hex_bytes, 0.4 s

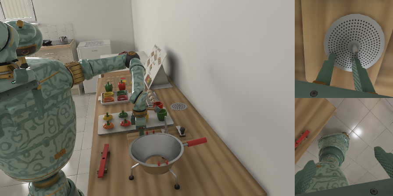R -341 267 514, 0 100 0, -45 0 -89, 110. L -63 613 932, 0 100 0, 6 0 -100, 32. Base. Camera 1521, -2 40 91, 100 6 0

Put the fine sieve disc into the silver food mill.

80080080080080080000081E805714800800800B53800800800
